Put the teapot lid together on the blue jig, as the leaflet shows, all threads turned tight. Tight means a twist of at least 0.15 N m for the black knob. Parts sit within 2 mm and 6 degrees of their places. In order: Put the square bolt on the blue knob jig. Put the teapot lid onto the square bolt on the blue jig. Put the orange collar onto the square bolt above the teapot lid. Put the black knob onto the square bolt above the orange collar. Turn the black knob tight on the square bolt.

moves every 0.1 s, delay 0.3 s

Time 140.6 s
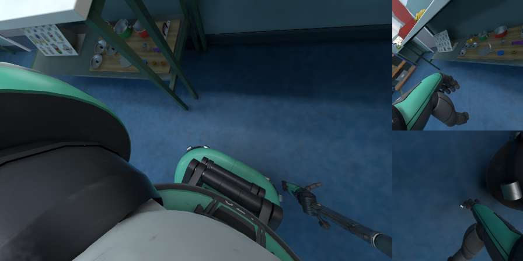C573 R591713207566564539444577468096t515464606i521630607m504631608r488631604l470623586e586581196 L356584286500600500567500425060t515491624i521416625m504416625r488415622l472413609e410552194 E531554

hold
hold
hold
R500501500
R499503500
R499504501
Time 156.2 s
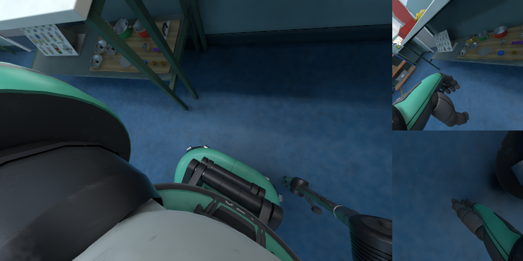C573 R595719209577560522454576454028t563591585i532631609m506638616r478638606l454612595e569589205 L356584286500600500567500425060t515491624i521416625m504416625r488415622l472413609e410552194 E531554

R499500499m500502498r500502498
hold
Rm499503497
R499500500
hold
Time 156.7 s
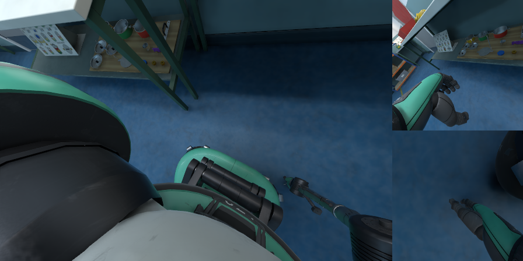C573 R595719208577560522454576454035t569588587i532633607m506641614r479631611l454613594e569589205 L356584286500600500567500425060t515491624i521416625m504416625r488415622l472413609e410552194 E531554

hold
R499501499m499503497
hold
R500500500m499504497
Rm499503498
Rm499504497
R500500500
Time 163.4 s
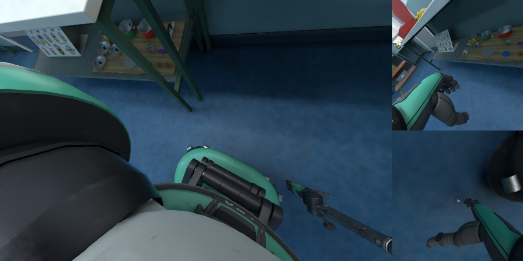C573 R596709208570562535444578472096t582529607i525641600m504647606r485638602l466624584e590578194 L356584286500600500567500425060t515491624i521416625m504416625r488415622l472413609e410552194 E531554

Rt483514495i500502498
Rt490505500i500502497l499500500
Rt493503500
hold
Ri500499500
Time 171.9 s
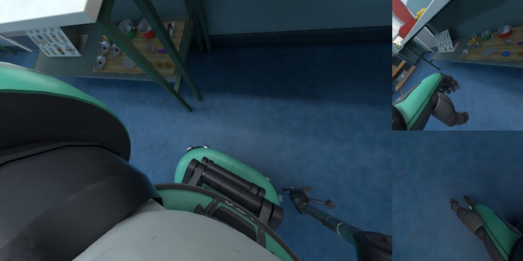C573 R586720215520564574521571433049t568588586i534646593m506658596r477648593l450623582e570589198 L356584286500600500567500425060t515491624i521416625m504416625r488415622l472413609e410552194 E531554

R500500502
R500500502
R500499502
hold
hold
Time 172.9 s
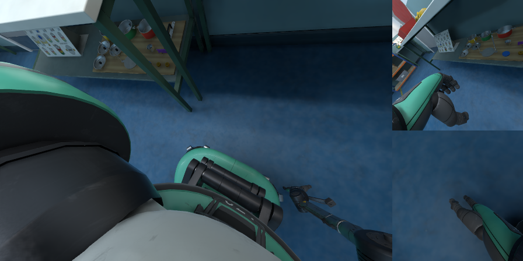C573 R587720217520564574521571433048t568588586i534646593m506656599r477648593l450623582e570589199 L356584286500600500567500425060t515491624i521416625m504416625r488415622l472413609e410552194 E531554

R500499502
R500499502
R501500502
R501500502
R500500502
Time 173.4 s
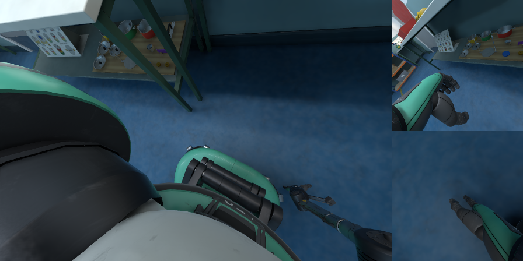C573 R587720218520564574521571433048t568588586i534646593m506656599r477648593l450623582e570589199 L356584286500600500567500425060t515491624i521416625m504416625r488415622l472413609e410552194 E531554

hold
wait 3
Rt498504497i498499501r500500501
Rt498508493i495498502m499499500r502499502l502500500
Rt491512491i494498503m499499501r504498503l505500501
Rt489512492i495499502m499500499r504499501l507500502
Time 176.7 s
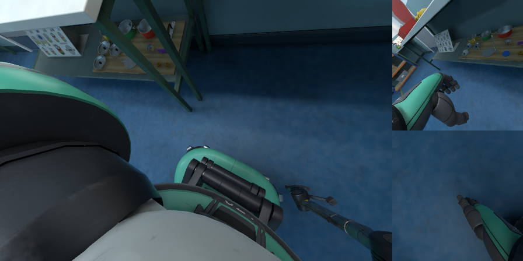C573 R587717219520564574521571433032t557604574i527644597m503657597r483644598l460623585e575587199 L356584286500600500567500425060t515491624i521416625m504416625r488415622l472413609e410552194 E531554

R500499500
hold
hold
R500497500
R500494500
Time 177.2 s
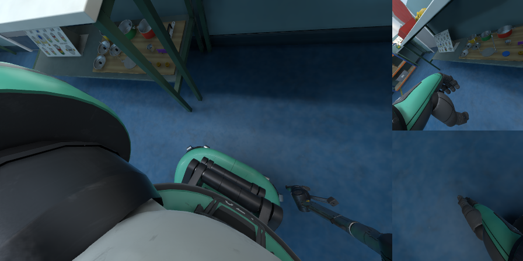C573 R587716219520564574521571433030t556604574i527644597m505654602r482644598l460623585e578586199 L356584286500600500567500425060t515491624i521416625m504416625r488415622l472413609e410552194 E531554

R501492500
R500493501
R500496500
hold
hold
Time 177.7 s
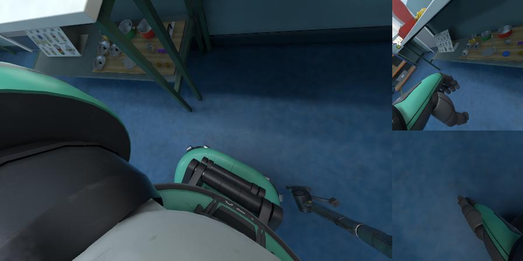C573 R587713219520564574521571433030t556604574i527644597m505654602r482644598l460623585e581584199 L356584286500600500567500425060t515491624i521416625m504416625r488415622l472413609e410552194 E531554

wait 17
Rt504497502i502501499r500501499
Rt509493505i505501498m500502498r498502498l499500500
Rt510489509i507502497m501503497r497502497l495500499
Rt506490509m501503497r496502497l493500498
Rt505491507r497502497l493501497
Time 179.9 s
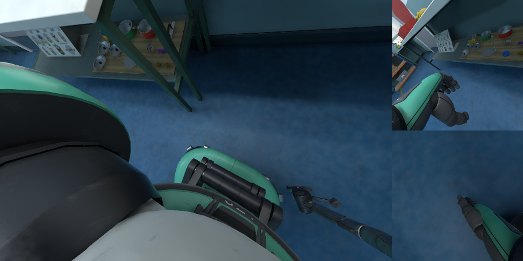C573 R587713219520564574521571433032t558602575i528645596m505654602r482645597l460623585e582583199 L356584286500600500567500425060t515491624i521416625m504416625r488415622l472413609e410552194 E531554

Rt501496504
Rt502498502l498500499
Rt501497502
R500500498t502498500
R500500494
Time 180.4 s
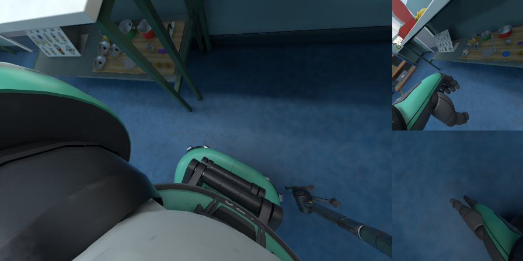C573 R587713219520564574521571433047t567590586i534646593m505657598r478648593l451624582e582583199 L356584286500600500567500425060t515491624i521416625m504416625r488415622l472413609e410552194 E531554

R499500490
R499499489
R499499492
R500500496
hold
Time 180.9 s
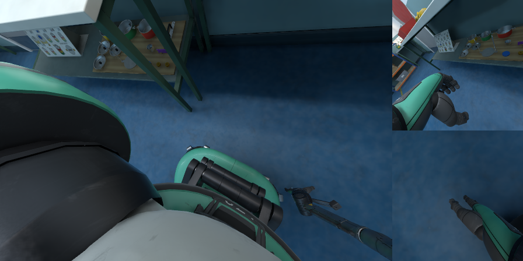C573 R587713216520564574521571433049t568588587i534646593m505657598r478648593l451624582e582583198 L356584286500600500567500425060t515491624i521416625m504416625r488415622l472413609e410552194 E531554

hold
hold
Ri500495506m500495507r500494507l501494508
Ri499490511m500489513r501489513l502490512
Ri499490511m500488512r501488513l502491510
Ri499496504m500491508r500495505l501497502
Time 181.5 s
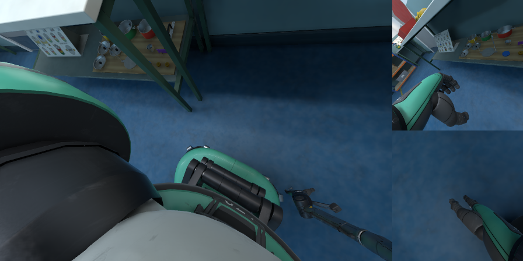C573 R586713214520564574521571433049t568588586i534646593m505657598r478648593l451623582e582583197 L356584286500600500567500425060t515491624i521416625m504416625r488415622l472413609e410552194 E531554

Ri499496503m500498501r500497502l501498501
Ri500500499m500499501r500501499l501500500
Rt499501500i500498502m500496503r500498502l501497503
Rt501500500m500499501l500500501
hold
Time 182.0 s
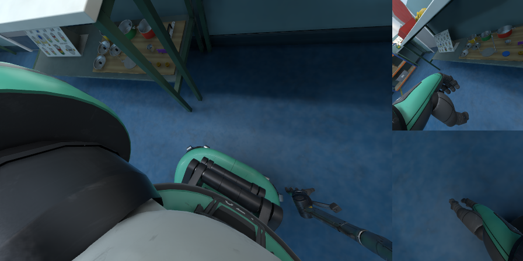C573 R586713214520564574521571433037t568588586i532635605m505644611r478636606l453614593e582583197 L356584286500600500567500425060t515491624i521416625m504416625r488415622l472413609e410552194 E531554

hold
hold
Rt499500500
hold
hold
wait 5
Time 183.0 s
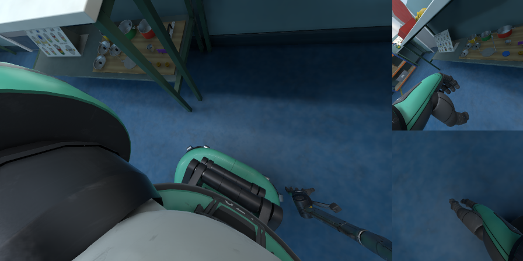C573 R586713214520564574521571433036t568588587i533634607m505643613r478635608l454614594e582583197 L356584286500600500567500425060t515491624i521416625m504416625r488415622l472413609e410552194 E531554

Ri499496503m500494505r501496503l500498501
Rl502491506
Ri499495503m500493505r501496503l501495503
Ri499492505m500492504r501493504l501494503
Ri500499500m500501499r500501499l500500499
Rt499501500i500497502m500498501r500498501l500498501
Rt501500500i500497502m500498501r500496503
Rr501494504
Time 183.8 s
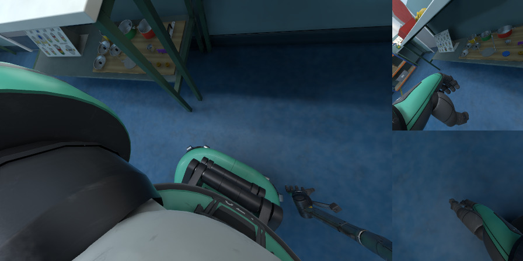C573 R586713214520564574521571433027t568588587i531625612m505633620r480627613l455606599e582583197 L356584286500600500567500425060t515491624i521416625m504416625r488415622l472413609e410552194 E531554

Rm500498501
hold
Rt499500500
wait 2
Ri498489505m500487506r501490504l503490505
hold
Ri498489504m500487505r501489504l503490504
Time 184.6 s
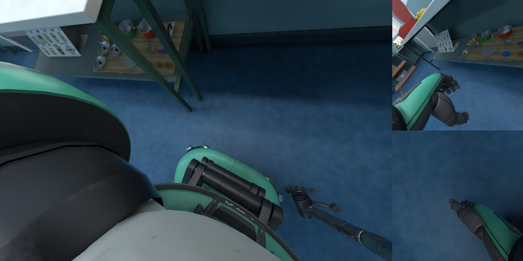C573 R586713214520564574521571433024t568588587i531622614m505631620r480623615l455605599e582583197 L356584286500600500567500425060t515491624i521416625m504416625r488415622l472413609e410552194 E531554

Ri499489503m500487504r501488504l502491503
Ri499488503m500487503r501487504l502491502
Ri499488503m500487503r502487503l503490502
Ri498488502m500487502r502488502l503491501
Ri498488501m500487501r502488501l503490501
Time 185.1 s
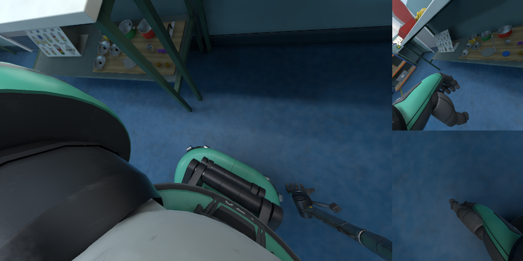C573 R586713214520564574521571433009t568588587i529608620m505614627r482609621l459592605e582583197 L356584286500600500567500425060t515491624i521416625m504416625r488415622l472413609e410552194 E531554

Ri498489500m500488500r501488500l502490500
Ri499489500m500488499r501488500l502490500
Ri499489499m500487499r501488499l502491499
Ri499489499m500487498r501488499l503491499
Ri498489498m500487498r501489498l503491498
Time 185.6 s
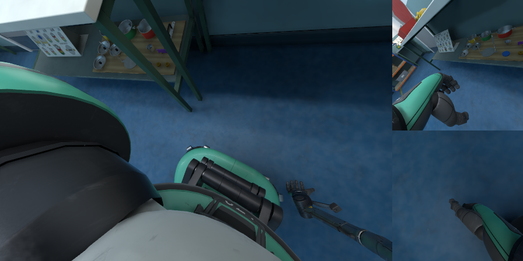C573 R586713214520564574521571433000t568588587i526588623m505593630r484588624l463576607e582583197 L356584286500600500567500425060t515491624i521416625m504416625r488415622l472413609e410552194 E531554

Ri498489497m500488497r501489497l503491498
Ri499490497m500488496r501489497l502492497
Ri499490496m500490496r502489496l502492497
Ri500499500m500499500r501499500l500500499
Rt499501499i500498499m500497499r500498499l500499499
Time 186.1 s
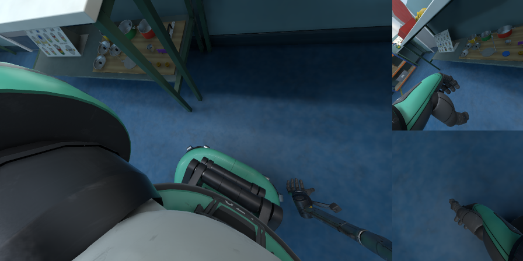C573 R586713214520564574521571433000t568588587i524569620m505570627r486568621l468560604e582583197 L356584286500600500567500425060t515491624i521416625m504416625r488415622l472413609e410552194 E531554

Rt496503499i499496499m500495498r500496498l501497499
Rt495504499i499494498m500493498r501494498
Rt495504499m500496498
Rt496503499i500498499m500499499r500497499l500498499
Rt498501499m500501500r500499499l500499499
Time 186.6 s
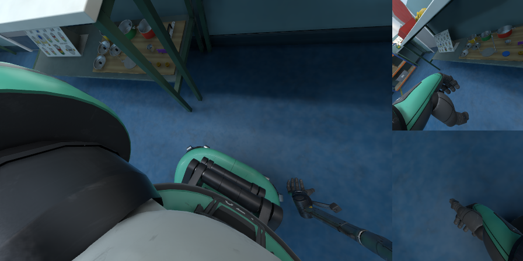C573 R586713214520564574521571433000t567589586i523562617m505562624r487560619l469555602e582583197 L356584286500600500567500425060t515491624i521416625m504416625r488415622l472413609e410552194 E531554

hold
Rt499501499i500501500m500502501
Rr500501500
Rt500499500
Rt502499501i500501500
Rt503498501m500501500
Rt503498501l499501500
Rt503498501
Rr500501501
Rt502499501
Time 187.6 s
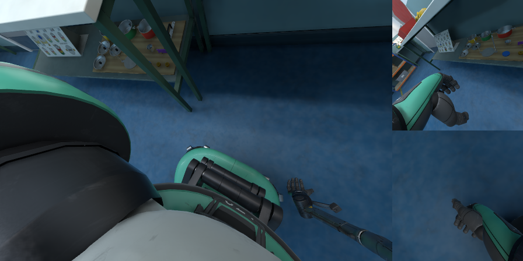C573 R586713214520564574521571433000t566590586i522559616m505561623r488557617l470552600e582583197 L356584286500600500567500425060t515491624i521416625m504416625r488415622l472413609e410552194 E531554

Rt501499500
Rt501499500
Rt501499500
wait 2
R500499500500501499500t501500500
R503499499500507499500i501510504m500511504r499510504l498508504
R505500498501513499500t501500500i506546505m500551505r494548504l490538505
R506500497501515499500t501499500i510577485m500585483r490580484l483563488
R506500497501516499500i510570472m500577470r491573471l485557477
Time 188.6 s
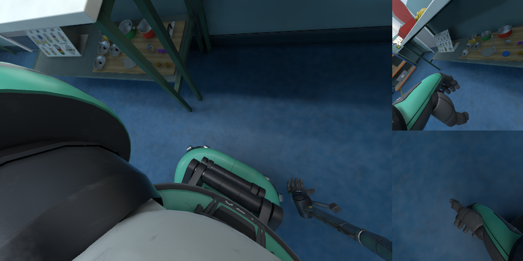C573 R587713214522564574520571433000t568589586i522560616m505562623r488558618l469553601e582583197 L356584286500600500567500425060t515491624i521416625m504416625r488415622l472413609e410552194 E531554

R506499496500516499500l492532477
R506499496500516499500i502513486m500514485r498513486l497511488
R507499496501516499500
R506499496501515499500r500501498
R506499495501515499500
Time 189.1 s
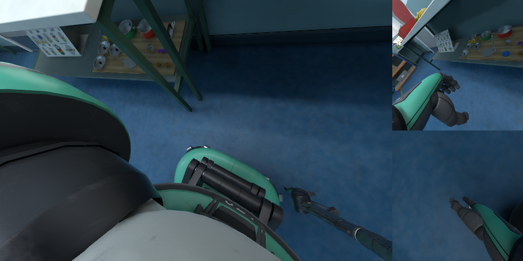C573 R591713212544562565502571430047t569588586i534644595m505655601r477646596l451622584e581584196 L356584286500600500567500425060t515491624i521416625m504416625r488415622l472413609e410552194 E531554

R506500495501516499500
R505500494500516499500
R504499494500516499500
R504499494501516499500
R504499494501516499500
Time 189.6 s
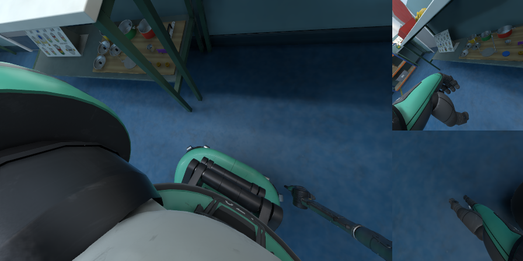C573 R595712209564560548481573434049t569588586i534646593m505656599r477645597l451624582e580585196 L356584286500600500567500425060t515491624i521416625m504416625r488415622l472413609e410552194 E531554

R504499494501515499500
R504499493501515499500
R504500493500516499500e499501504
R503500493500515499500e499501505
R501499497500509499500
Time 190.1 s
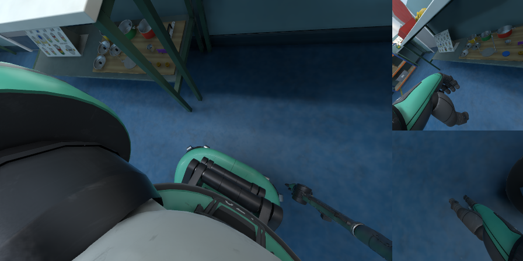C573 R598712205575558530466574442049t569588586i534646593m505656599r477645597l451624582e579585196 L356584286500600500567500425060t515491624i521416625m504416625r488415622l472413609e410552194 E531554

R501499499
hold
hold
hold
Re498501494
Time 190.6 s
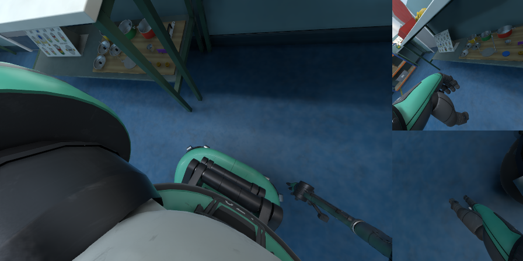C573 R599712202580557517457575449049t569588586i534646593m505656599r477645597l451624582e579585197 L356584286500600500567500425060t515491624i521416625m504416625r488415622l472413609e410552194 E531554

R500500499e496501489
Re495502488
Re495502489
Re495502489
Re494502489
R500501500
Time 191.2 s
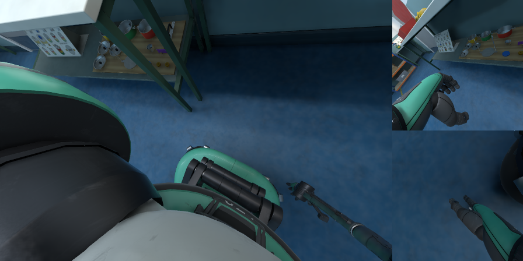C573 R599712202580557517457575449049t569588586i534646593m505656599r477645597l451624582e578586194 L356584286500600500567500425060t515491624i521416625m504416625r488415622l472413609e410552194 E531554

R500503500
R501504501
R501505501
R500505501
R501505500
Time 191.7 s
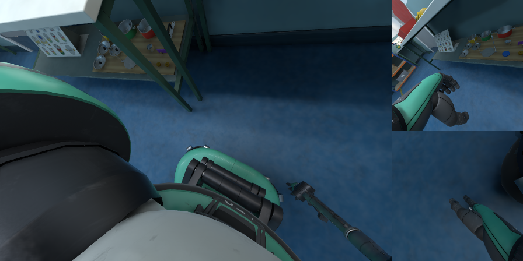C573 R599712202580557517457575449049t569588586i534646593m505656599r477645597l451624582e575587191 L356584286500600500567500425060t515491624i521416625m504416625r488415622l472413609e410552194 E531554

R501505500
R501505500
R500505501
R501505501
R500504500
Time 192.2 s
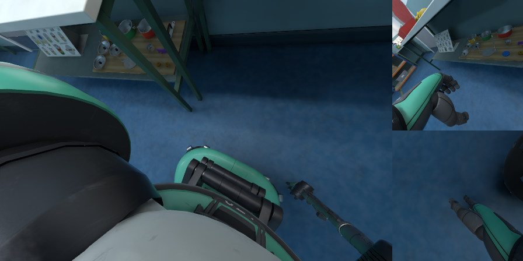C573 R600715202580557517458575449049t569588586i534646593m505656599r477645597l451624582e570589194 L356584286500600500567500425060t515491624i521416625m504416625r488415622l472413609e410552194 E531554

R500502500
R500501500
R500501500
hold
R501501500
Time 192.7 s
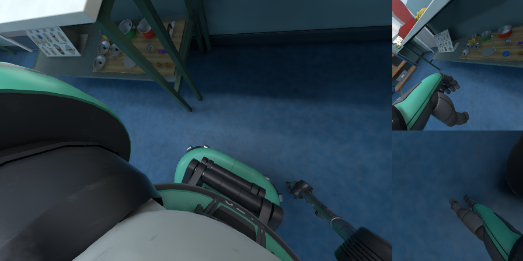C573 R600718203580557517458575449049t569588586i534646593m505656599r477645597l451624582e565591198 L356584286500600500567500425060t515491624i521416625m504416625r488415622l472413609e410552194 E531554

hold
hold
R500501500
hold
R500500500
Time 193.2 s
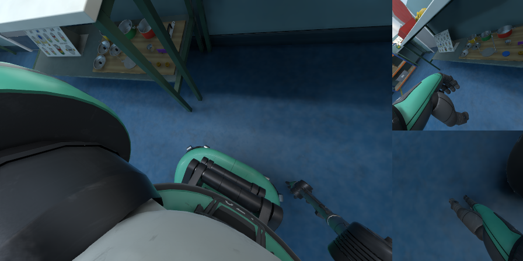C573 R600718202580557517457575449049t569588586i534646593m505656599r477645597l451624582e563591200 L356584286500600500567500425060t515491624i521416625m504416625r488415622l472413609e410552194 E531554

Rm500502498
hold
Rm500502497
hold
Rm499502497
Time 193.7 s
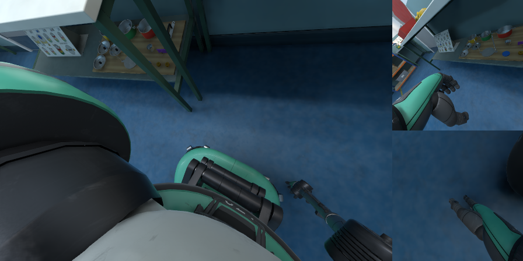C573 R600719203580557517457575449049t569588586i534646593m506656599r477645597l451624582e562591201 L356584286500600500567500425060t515491624i521416625m504416625r488415622l472413609e410552194 E531554

hold
R499499500
Rm499502497
R500499500501499499500m500500499
R499499501501497500500m500499501
R499499502500496500500m501499502
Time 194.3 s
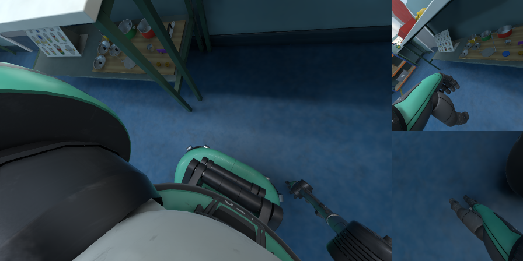C573 R600718203580558517457575449049t569588586i534646593m505658596r477645597l451624582e563591200 L356584286500600500567500425060t515491624i521416625m504416625r488415622l472413609e410552194 E531554

R499499502500496500500
R499500502500495500500
R500500502500495500500
R499500502500497500500
hold
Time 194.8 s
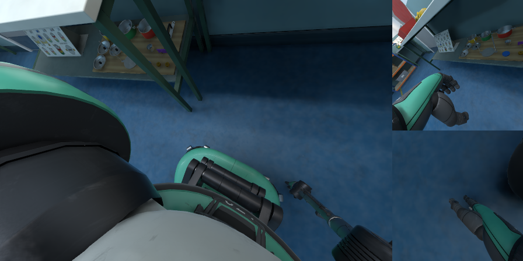C573 R600718203579557522460575447049t569588586i534646593m506658597r477645597l451624582e564591198 L356584286500600500567500425060t515491624i521416625m504416625r488415622l472413609e410552194 E531554

hold
Ri500499501m500499501r500502497l500499502
Ri500499500r500503496l500499501
Rt499501500i500499502m500498503r500501498l501498502
Rt497502500i499495506m500494507r500499501l501497503
Rt495503499i499491510m500491510r500496504l501497503
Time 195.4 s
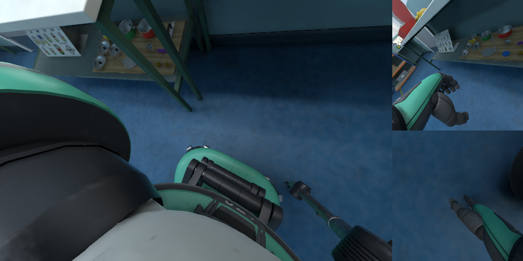C573 R599718204578557525462575446049t569588586i534646593m506657598r477645597l451624582e564591198 L356584286500600500567500425060t515491624i521416625m504416625r488415622l472413609e410552194 E531554

Rt497502499r500497503
Rt497502499i499493507m500491508
Rt496503499i499493506m500492507r500500499l500501499
Rt496503499i499493506m500492507r500501499
Rt497502499i499493505m500491507r500501499
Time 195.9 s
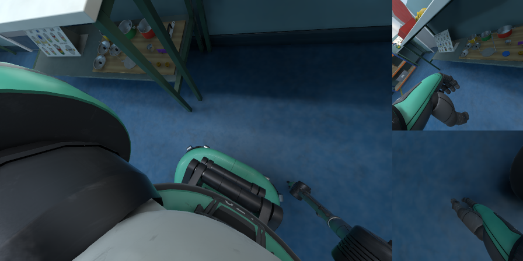C573 R599718204578557525462575446037t565591585i533637603m506648608r478639604l453617591e564591198 L356584286500600500567500425060t515491624i521416625m504416625r488415622l472413609e410552194 E531554

Ri499491506m500490507r500499500l500499500
Ri499491505m500490506r500499501
Rt499500500i499492505m500491504l500500499
Rt508494503i501511493m500512491r500503497l500501498
R500500500
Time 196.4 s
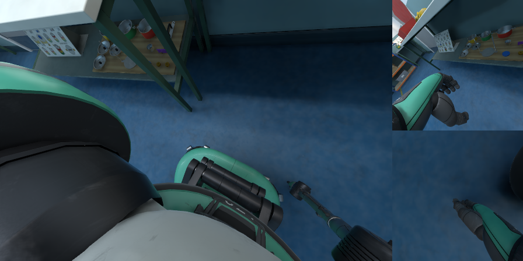C573 R599718204578557525462575446022t561594584i531626612m506634619r478636607l453616592e564591198 L356584286500600500567500425060t515491624i521416625m504416625r488415622l472413609e410552194 E531554

R500501500t507495502
hold
hold
hold
hold
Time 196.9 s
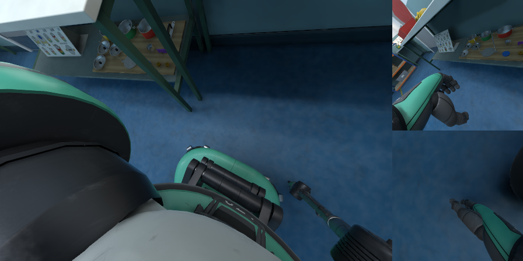C573 R600719204578557525462575446034t568588587i532633608m506642613r479635608l454612595e563591199 L356584286500600500567500425060t515491624i521416625m504416625r488415622l472413609e410552194 E531554

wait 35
R500501500
hold
hold
R501500501
Rm498501499
R501500500
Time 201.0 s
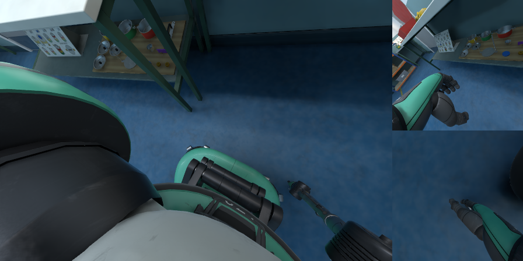C573 R599719204578558525462575445035t569588587i532633607m507642613r479634609l454612595e562591200 L356584286500600500567500425060t515491624i521416625m504416625r488415622l472413609e410552194 E531554

Rm498501500
Rm498502500
hold
Rm499501499l499502498
Rt503496502m499504496r500502498l499501499
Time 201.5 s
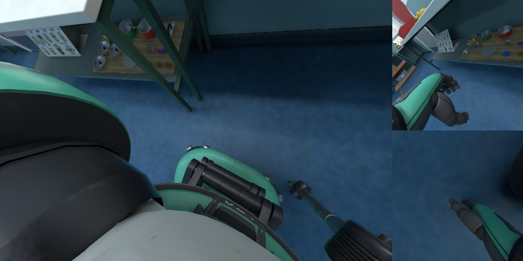C573 R600719204578558524461574445035t569588587i532633607m507642613r479634609l454612595e562591200 L356584286500600500567500425060t515491624i521416625m504416625r488415622l472413609e410552194 E531554

Rt511471515i496499500m499497500r501498500l500502498
Rt501434529i492498500m498496499r503500498l503504497
Rt469405527i491497500m497493497r506500496l507507495
Rt439411508i493498499m498488496r506500495l511509493
Rt449443493m498494495l511509491
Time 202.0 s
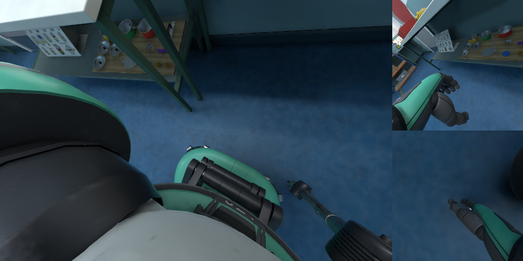C573 R600719204577559524461574445042t573580591i531633607m507642614r479633610l453613595e562591200 L356584286500600500567500425060t515491624i521416625m504416625r488415622l472413609e410552194 E531554

Rt470470486m498499496r503501497l508506494
Rt494487492m497501497r504501497l504504495
Rt497494495r505499498
Rt497498497m496500498r505497499
Rt497500498m496500499r506497500
